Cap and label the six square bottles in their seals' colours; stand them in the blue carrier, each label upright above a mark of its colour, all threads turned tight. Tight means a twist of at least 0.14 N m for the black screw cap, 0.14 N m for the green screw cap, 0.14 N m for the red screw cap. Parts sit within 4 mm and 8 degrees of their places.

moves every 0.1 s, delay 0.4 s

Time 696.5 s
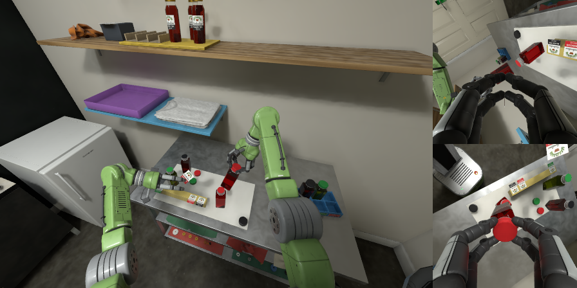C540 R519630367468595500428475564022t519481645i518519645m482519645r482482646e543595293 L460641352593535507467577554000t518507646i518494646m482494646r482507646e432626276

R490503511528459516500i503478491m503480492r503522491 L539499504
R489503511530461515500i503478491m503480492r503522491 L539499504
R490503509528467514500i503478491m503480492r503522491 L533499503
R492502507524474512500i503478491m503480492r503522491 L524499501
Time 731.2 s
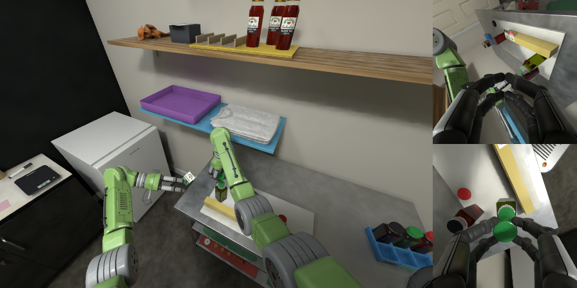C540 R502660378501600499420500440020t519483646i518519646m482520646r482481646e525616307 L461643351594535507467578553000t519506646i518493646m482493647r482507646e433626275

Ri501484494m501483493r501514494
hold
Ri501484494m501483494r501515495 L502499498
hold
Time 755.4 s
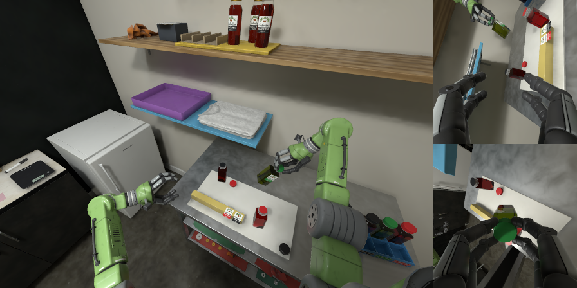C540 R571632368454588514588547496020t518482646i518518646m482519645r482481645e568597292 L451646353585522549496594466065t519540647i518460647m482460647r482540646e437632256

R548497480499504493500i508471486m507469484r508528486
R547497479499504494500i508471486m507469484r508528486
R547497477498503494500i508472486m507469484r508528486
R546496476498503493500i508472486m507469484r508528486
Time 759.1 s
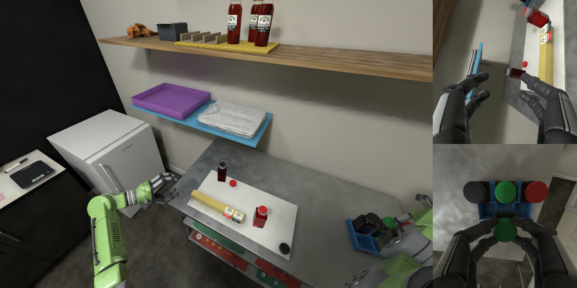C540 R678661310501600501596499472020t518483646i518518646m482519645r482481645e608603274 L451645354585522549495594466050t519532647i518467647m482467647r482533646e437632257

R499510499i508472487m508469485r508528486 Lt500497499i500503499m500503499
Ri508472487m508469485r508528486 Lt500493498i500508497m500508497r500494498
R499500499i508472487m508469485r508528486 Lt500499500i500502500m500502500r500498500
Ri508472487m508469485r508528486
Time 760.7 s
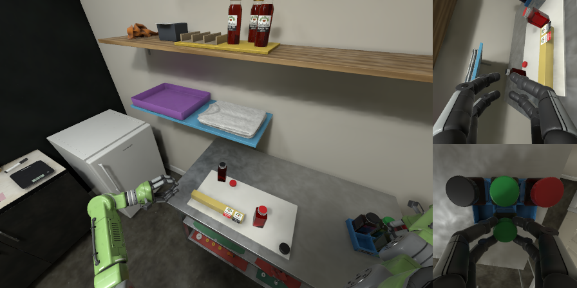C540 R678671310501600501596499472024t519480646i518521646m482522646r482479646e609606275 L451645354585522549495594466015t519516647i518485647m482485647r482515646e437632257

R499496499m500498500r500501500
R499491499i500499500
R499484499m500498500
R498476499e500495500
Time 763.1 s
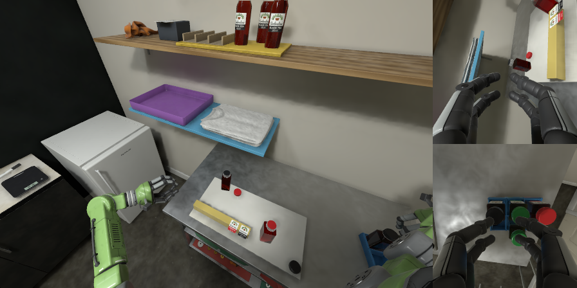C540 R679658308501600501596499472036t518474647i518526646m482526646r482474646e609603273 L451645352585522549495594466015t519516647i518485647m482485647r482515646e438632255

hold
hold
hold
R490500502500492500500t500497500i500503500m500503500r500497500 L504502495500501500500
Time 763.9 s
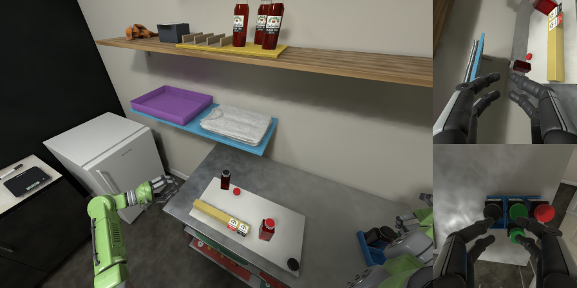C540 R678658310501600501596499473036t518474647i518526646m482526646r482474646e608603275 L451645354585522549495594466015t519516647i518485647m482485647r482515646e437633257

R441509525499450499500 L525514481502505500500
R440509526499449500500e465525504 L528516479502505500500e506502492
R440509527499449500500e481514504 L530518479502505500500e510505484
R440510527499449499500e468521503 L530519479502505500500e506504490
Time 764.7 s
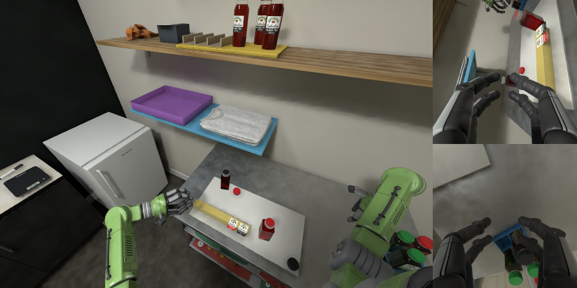C540 R641664328503600502566496575046t518469647i518531646m482531647r482469646e583621277 L469656342589521540491595470015t519516647i518485647m482485647r482515646e444635247

R440510527499449499500 L530519479502506499500
R440510527499450498500 L530518479503505498500
R441509528500450498500 L530518479503504498500
R441509527499449498500 L530518479503505498500
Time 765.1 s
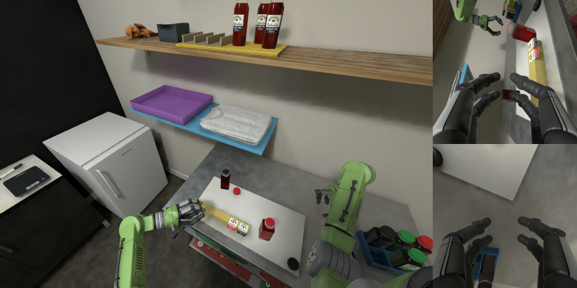C540 R616667340504600503499497600046t518469647i518531646m482531647r482469646e570627277 L482663333592519534490596475015t519516647i518485647m482485647r482515646e447637240

R440509527499449498500 L530518479503505498500
R440509527499449498500 L528517480503504498500
R441508527499450498500 L526517481503504498500
R441508526499450498500 L523515483502503498500
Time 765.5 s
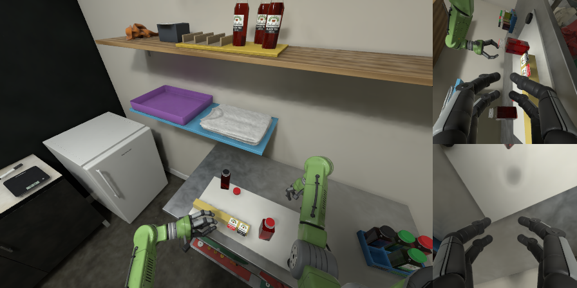C540 R588672353505600505426501567046t518469647i518531646m482531647r482469646e559632281 L496672324595516527490597479015t519516647i518485647m482485647r482515646e448639233

R441509526499450498500 L520512486502503499500
R441509527499450498500 L516509489502502499500
R441509527500450497500 L512507491501502499500
R445513525500453497500 L506504494
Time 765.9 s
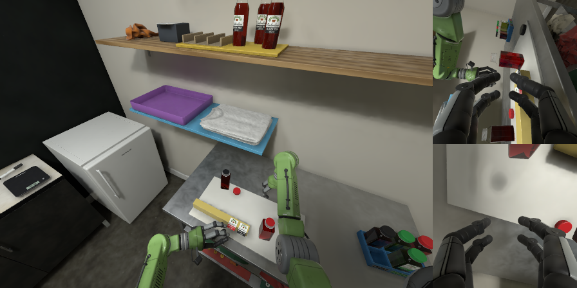C540 R566676363505600505400504509046t518469647i518531646m482531647r482469646e552632286 L507678317597512522491598484015t519516647i518485647m482485647r482515646e447641231

R452517521500459498500
R469520513500473499500 L500499499
R486521506501487500500
R498514501 L501499499501500500500
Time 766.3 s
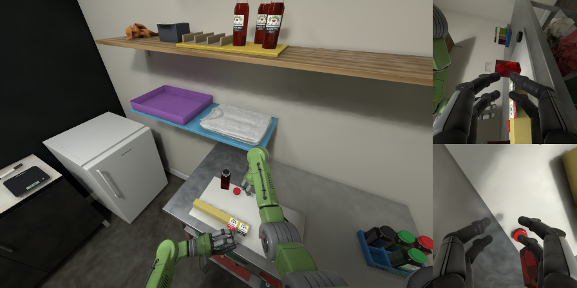C540 R541680375505600506420507440046t518469647i518531646m482531647r482469646e543629295 L514683312598510520492599486015t519516647i518485647m482485647r482515646e446642231

hold
R502499499501500500500
hold
hold
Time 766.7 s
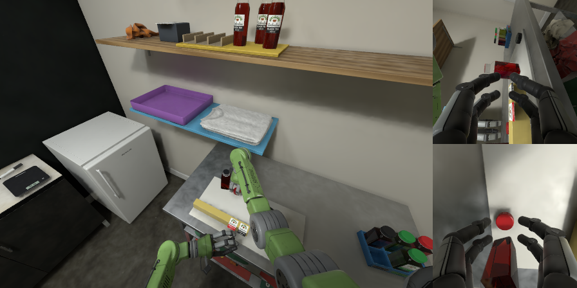C540 R527688381504600507452508413046t518469647i518531646m482531647r482469646e537626301 L515683311598510519492599486015t519516647i518485647m482485647r482515646e447642230

hold
hold
L500500500
R501500500
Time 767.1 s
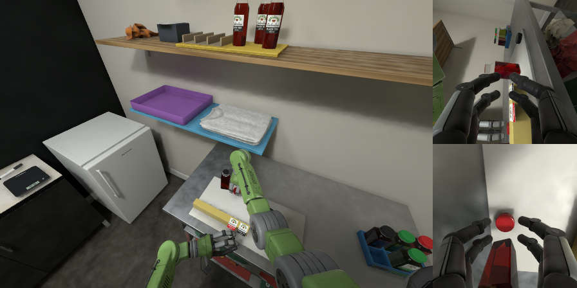C540 R527690382504600508453509412046t518469647i518531646m482531647r482469646e537626301 L515683311598510519492599487015t519516647i518485647m482485647r482515646e446642231

hold
hold
hold
R499507500e499492502 L498504503e501496509
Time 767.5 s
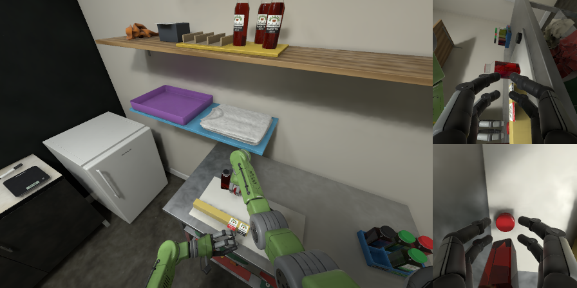C540 R527690382504600508452509412046t518469647i518531646m482531647r482469646e537626300 L515683311598510519492599487015t519516647i518485647m482485647r482515646e446642231

R499515500 L495509508
R499519500 L492514513
R500518499 L492517516499500500500
R500510499 L496511517
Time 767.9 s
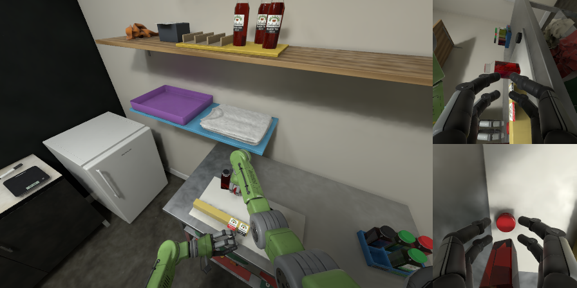C540 R528690382504600508452509412046t518469647i518531646m482531647r482469646e537626301 L515684311598510519492599487015t519516647i518485647m482485647r482515646e447642231

R500503499 L502505515
L505502511
L506500509
L504500505
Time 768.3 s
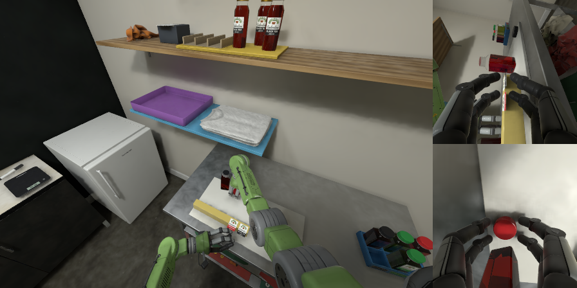C540 R527699382504600507453509412046t518469647i518531646m482531646r482469646e537625302 L512691317598509519493599486015t519516647i518485647m482485647r482515646e447644239

hold
hold
Ri500501501
Rt500503500i500498500m500498500r500502500 Lt500497500i500503500m500503500r500498500
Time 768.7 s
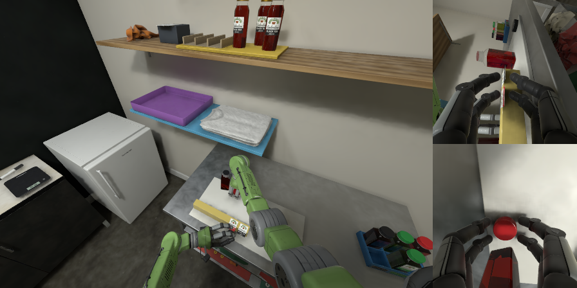C540 R527699382504600508452509412046t518469647i518531646m482531646r482469646e537625302 L514692322598509519493599486015t519516647i518485647m482485647r482515646e448644245

Rt500505500i500496500m500496500r500505500 Lt500494500i500505500m500505500r500495500
Ri500495500m500496500 Li500505500m500505500
Rt500505500m500496500r500505500 Lt500494500i500506500m500506500r500495500
Rt500505500i500495500m500496500r500505500 Lt500494500i500506500m500506500r500495500
Rt500505500i500495500m500496500r500505500 Lt500495500i500506500m500506500r500495500
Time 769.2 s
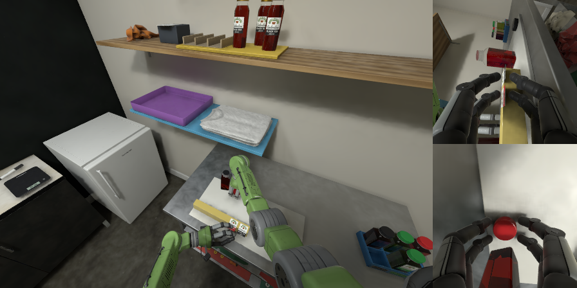C540 R527699382504600508452509412044t518471647i518530646m482530646r482470646e537625302 L514692323598510519493599486012t519514647i518486647m482486647r482514646e448644245

Rt500505500i500495500m500496500r500505500 Lr500495500
Rt500505500i500495500m500496500r500504500 Lt500497498i500505497m500505497r500496498
Rt501500500i500495500m500501500r500505500 Lt500496498i500506497m500505497r500496498
Ri500500501r500505500 Lt500496498
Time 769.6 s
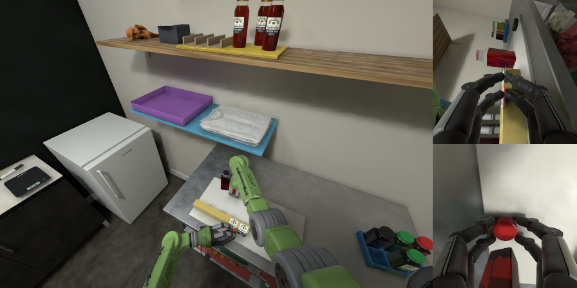C540 R527699382504600507452509412034t518477647i518527646m482525646r482476646e537625302 L514692323598510519493599486000t519506647i518492647m482492647r482509647e448644246

Rt500505498i500495498m500494498r500505498 Lr500496498
Rt500512496i500485495m500484495r500514495
Rt500516494i500478491m500477492r500521491
Rt500512496i500483494m500483495r500517494
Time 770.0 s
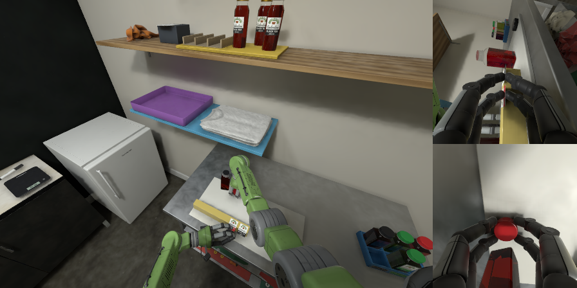C540 R527699382504600508452509412028t519479647i518523647m482524647r482480647e537625302 L514692323598510519493599486000t519506647i518493647m482494647r482507647e448644245

Lt500497498i500505498m500505498
Rr500516494
hold
Li500504498
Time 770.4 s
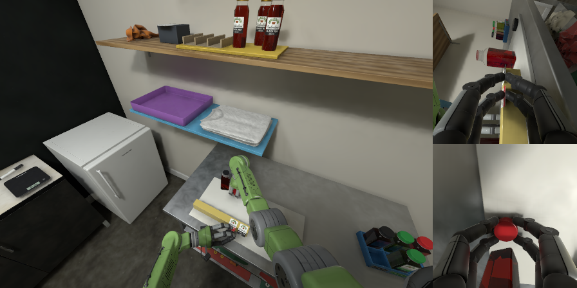C540 R527700382504600508452509412022t519483646i518521646m482521646r482482646e537625302 L514692323598510519493599486000t519506647i518493647m482494647r482507646e448644245

R500498499 L499498499
R500494499 L498492498
R500489499 L496486498501500501500i500504498
R500483499 L487479503504502502500
R500480499 L477472510508504503500
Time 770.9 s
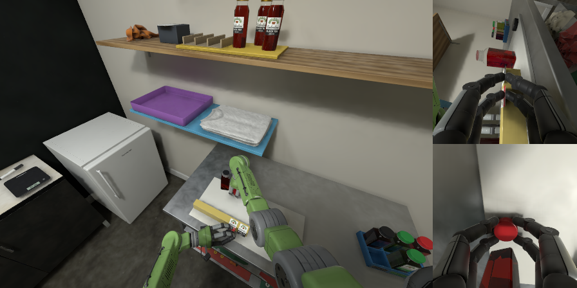C540 R527700382504600508452509412022t519483646i518521646m482522646r482482646e537626302 L514692323598510519493599486000t519506646i518493647m482494647r482507646e448644245

R500476499 L467466518512506505500
R500471499 L461463522515507507500t500498499
R500468499i500483494m500482494r500517493 L458462525516507508500
R500466499t499513495i500480493m500480493r500520492 L457461524516507508500
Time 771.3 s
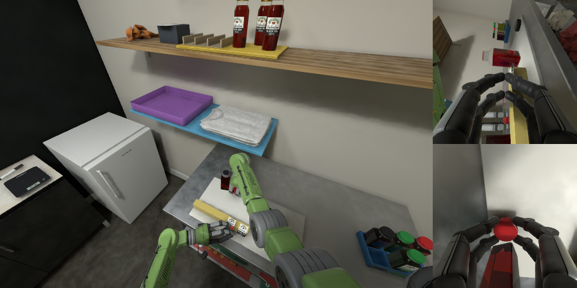C540 R527695382504600508453509412022t519483646i518521646m482522646r482482646e537626301 L510685324598511518491599490000t519506646i518493646m482494647r482507646e448643243

R500465499t499515494i500478492m500478492r500522491 L457460524516507508500
R500464499i500477491m500477491r500523490 L457460524516507508500
R500466499 L458461524516507508500
R500469499 L458461524516507509500
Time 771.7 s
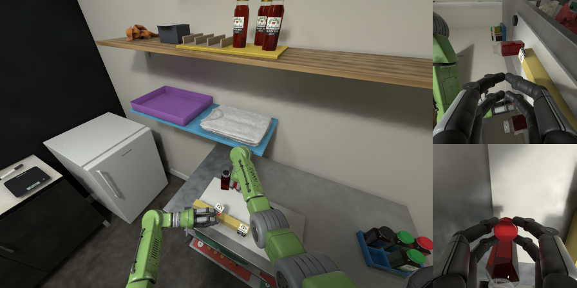C540 R527683382504600508452509413022t519483646i518521646m482521646r482482646e537625301 L494670333598518512481597512000t519506646i518493646m482494647r482507646e446641250

R500474499 L460463523516506509500
R500478499 L463465521514506508500
R501483498 L472473515511505506500
R501486498 L481480510508503504500
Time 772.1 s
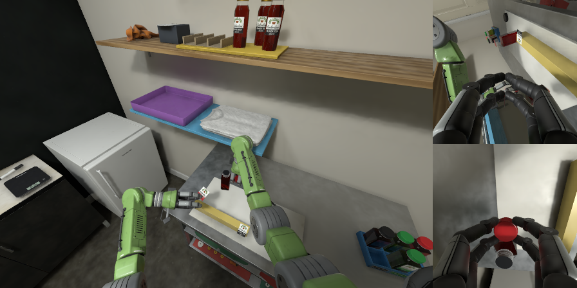C540 R527669382504600508453509412021t519483646i518520646m482521646r482482646e537622302 L476655343596526508472589535000t519506646i518493646m482494647r482507646e441636262

R501492498 L491490504
R501496499
hold
hold
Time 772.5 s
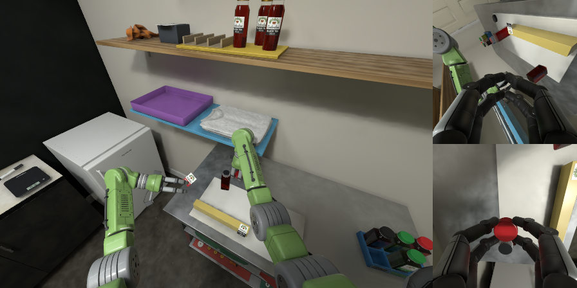C540 R527660382504600508453509412021t519483646i518520646m482521646r482482646e537617303 L462642351593535507467578554000t519506646i518493646m482494647r482507646e433627275

hold
hold
B497498500
Li500503498 B489492500
B476484500
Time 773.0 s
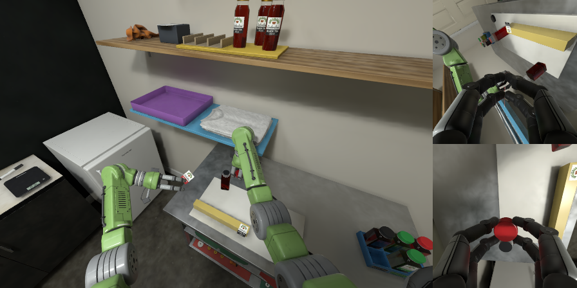C540 R527659382504600508452509412021t519483646i518520646m482521646r482482646e537617303 L461641351593535507467577555000t519506646i518493646m482494647r482507646e432626276

B464476500
B456471500
B451467499
B449467499
B452468500
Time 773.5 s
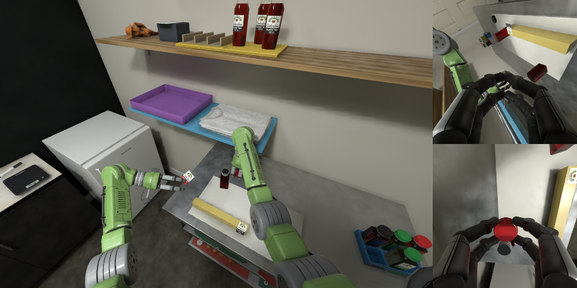C540 R528660380505600507452508412021t519483646i518520646m482521646r482482646e540617297 L462642350593535507467578554000t519506646i518493646m482494647r482507646e436626270

L497501503500500500500 B460473500
L497502503 B470480500
B482488500
hold
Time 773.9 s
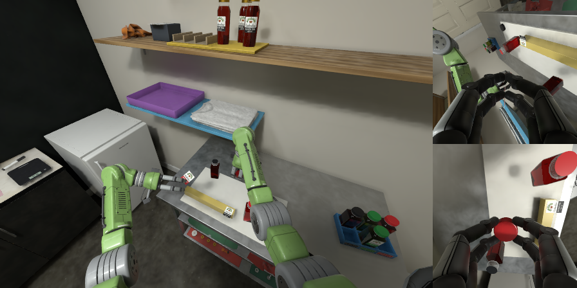C540 R527659382504600508452509413021t519483646i518520646m482521646r482482646e536617304 L461641351593535507467577555000t519506646i518493646m482494647r482507646e432626276

hold
Rt499516493
Li500504499
hold
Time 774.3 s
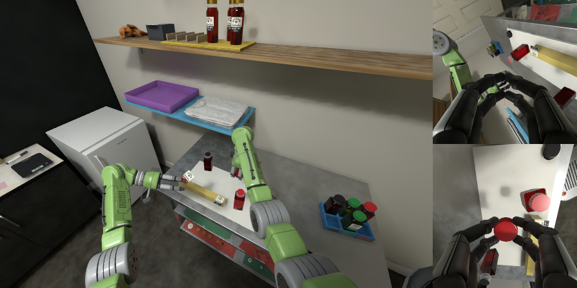C540 R527659383504600508452509412021t519483646i518520646m482521646r482482646e535617306 L460641353593536507466577555000t519506646i518493646m482494647r482507646e431626278

hold
hold
hold
hold
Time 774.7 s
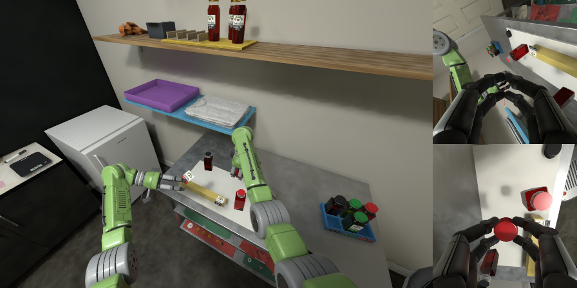C540 R528659382505600507452509412021t519483646i518520646m482521646r482482646e537617302 L461642351593535507467577554000t519506646i518493646m482494647r482507646e433626275

hold
hold
hold
R499499488500496500500
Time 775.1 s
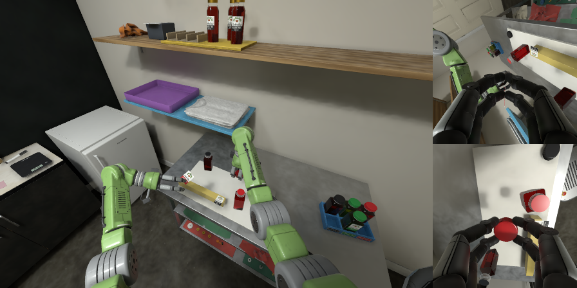C540 R527659382504600508453509412021t519483646i518520646m482521646r482482646e536617304 L461641352593535507467577555000t519506646i518493646m482494647r482507646e432626276

R496499478500491500500
R492500467499484500500
R490501460499481499500
R491502463499483499500
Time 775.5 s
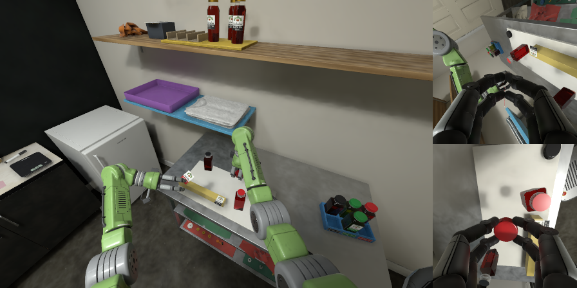C540 R527659382504600508452509412021t519483646i518520646m482521646r482482646e537617303 L461641351593535507467577555000t519506646i518493646m482494647r482507646e433626275

R494501472498487499500
R497500485498492500500
hold
hold
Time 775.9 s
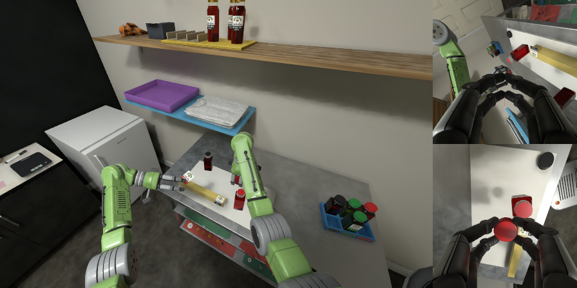C540 R524659368503600509473509404021t519483646i518520646m482521646r482482646e536625290 L461641351593535507467577555000t519506646i518493646m482494647r482507646e432626276

hold
hold
hold
R500499497
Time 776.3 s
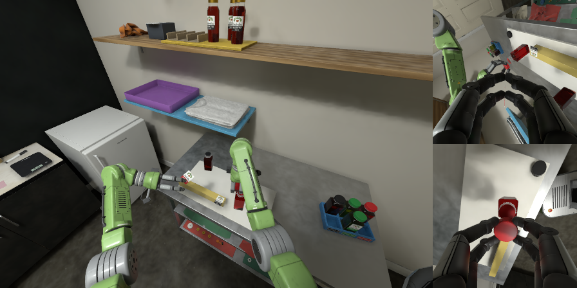C540 R523660363503600507483508402021t519483646i518520646m482521646r482482646e536625288 L461641352593535507467577555000t519506646i518493646m482494647r482507646e432626276

R501499497i501478491m501476490r501522490
hold
hold
hold
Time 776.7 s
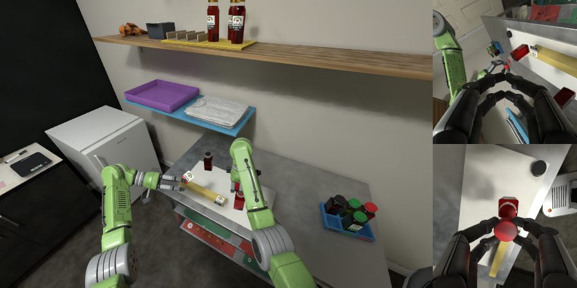C540 R523660363503600507482507402021t519483646i518520646m482521646r482482646e536625288 L461641351593535507467577555000t519506646i518493646m482494647r482507646e432626276

R507505498
R514511497
R515514496501501500500
R511515497
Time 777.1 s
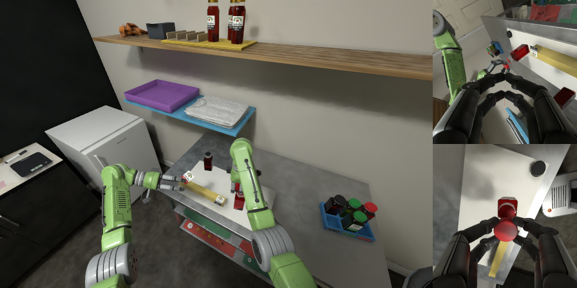C540 R523660363503600507482507402021t519483646i518520646m482521646r482482646e536625288 L461641351593535507467577555000t519506646i518493646m482494647r482507646e432626276

R506514498
R503512498500501500500
R501508499500508500500
R500505499500518500500
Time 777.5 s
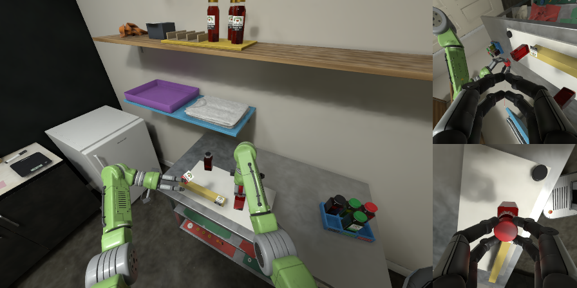C540 R527664362503600508482508402021t519483646i518520646m482521646r482482646e538628286 L461641351593535507467577555000t519506646i518493646m482494647r482507646e432626276

R500501499500532500500t499513494i501481493m501480492r501518493
R501501498500544500500t499515494i501479492m501478491r501520492
R501502498500550500500t499516493i501478491m501476490r501522491
R501502498500551500500i501478491m501476490r501522491
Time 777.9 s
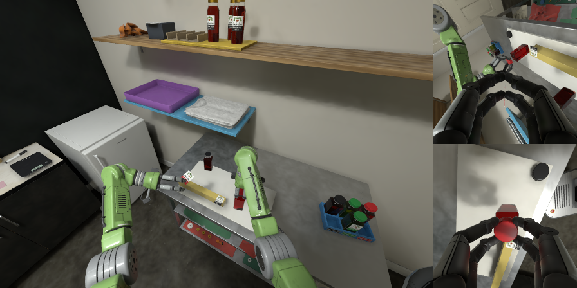C540 R528669362504600507470508405021t519483646i518520646m482521646r482482646e539630285 L461641351593535507467577555000t519506646i518493646m482494647r482507646e432626276

R501501498500552500500i501478491m501476490r501522491
R501501498500552500500
R501502499500552500500i501478491m501477490r501521491
R501502499500552500500
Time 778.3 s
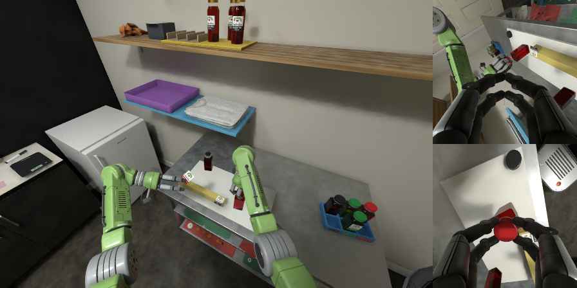C540 R528669362507600503417508444021t519483646i518520646m482521646r482482646e538626286 L461641352593535507467577555000t519506646i518493646m482494647r482507646e432626276

R501501498500553500500
R501501498500553500500e501491506
R500502499500552500500
R500501499500552500500
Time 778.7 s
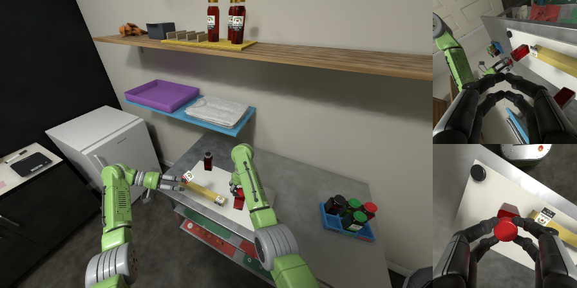C540 R528669362508600499400508506021t519483646i518520646m482521645r482482646e538622288 L461641352593535507467577555000t519506646i518493646m482494647r482507646e432626276

R501501498500552501500i501478492m501477491r501521492
R501502498500552501500
R501502499500552500500i501478492m501477491r501522491
R501502499500552500500
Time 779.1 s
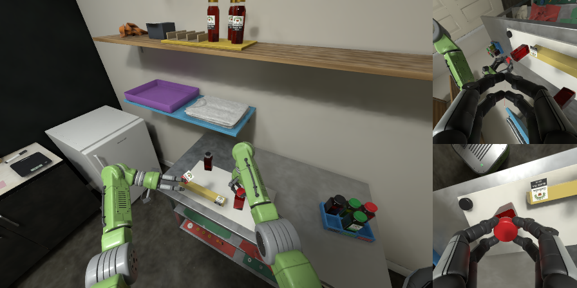C540 R528669362505600494431508572021t519483646i518520646m482521645r482482646e538618290 L461641352593535507467577555000t519506646i518493646m482494647r482507646e432626276

R501502498500552501500e504497497
R501502498500551501500i501478491m501477490r501521491
R501502499500545500500
R500500499500536500500
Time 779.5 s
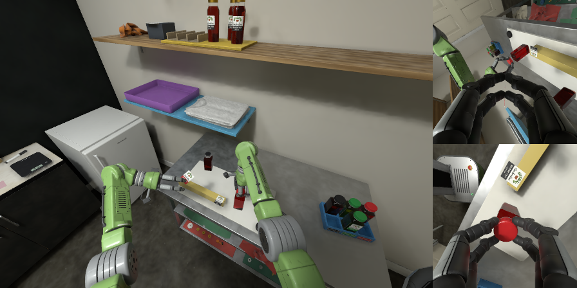C540 R528669362499600493508507599021t519483646i518520646m482521645r482482646e540612290 L461641352593535507467577555000t519506646i518493646m482494647r482507646e432626276

R500491498500521500500i501478492m501477491r501521491
R500479499500507501500
R499466501502491503500
R497462503503479505500
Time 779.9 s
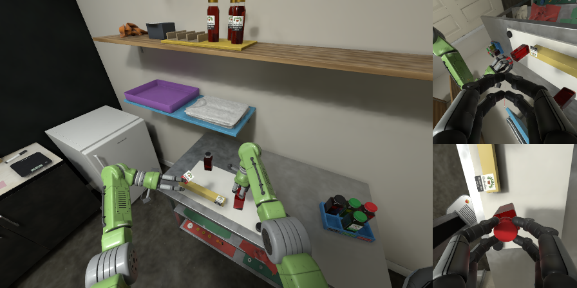C540 R528669362494600496566507575021t519483646i518520646m482521645r482482646e541610288 L461641352593535507467577555000t519506646i518493646m482494647r482507646e432626276

R493468505505464508500
R491477507507453511500e503500512 Le500499501
R491484509510448512500
R491486509512448513500
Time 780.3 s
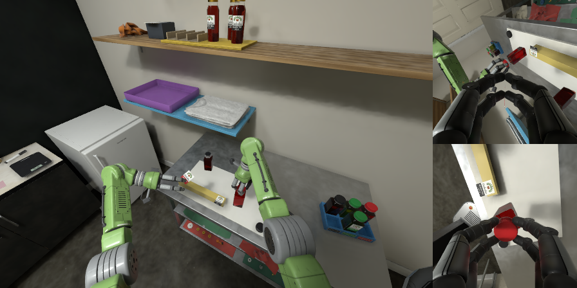C540 R527660362492600497564508576021t519483646i518520646m482521645r482482646e541607287 L461641351593535507467577555000t519506646i518493646m482494647r482507646e432626276

R490485509514449512500
R490485508516449512500
R491484508519449512500
R490485508521450512500 L501499498
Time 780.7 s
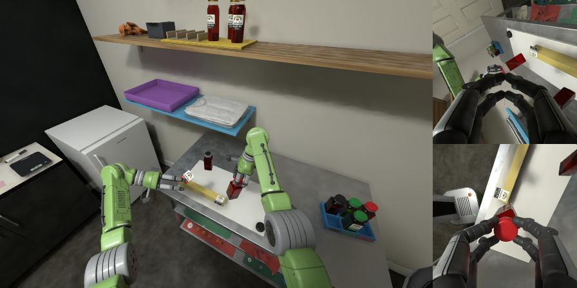C540 R523651366478598498502502600021t519483646i518520646m482521645r482482646e542605290 L461640351593535507467577555000t519506646i518493646m482494647r482507646e432625276

R490485508523452511500 L508499500
R491485508525452511500 L517500501
R491485508527453511500 L528500503
R491486508528454511500i501477490m501476490r501521491 L536500504
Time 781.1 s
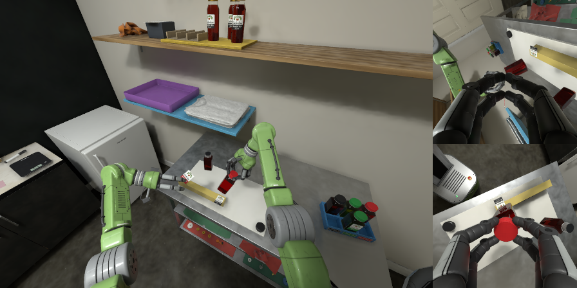C540 R518645370463593500436475573021t519483646i518520646m482521645r482482646e544606294 L461640351593535507467577555000t519506646i518493646m482494647r482507646e432625276

R491486508531455511500i501477490m501476490r501521491 L540500505
R491485508532457510500i501477491m501476490r501521492 L538500504
R491487507529463509500 L531500503
R492489505524471507500 L523499502
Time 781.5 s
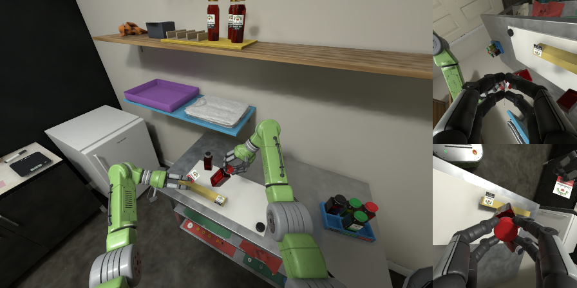C540 R513638374447585501415447494021t519483646i518520646m482521646r482482646e546609299 L471641353593535507467577555000t519506646i518493646m482494647r482507646e436627275

R496493502515484505500 L512499500
hold
hold
R500499498
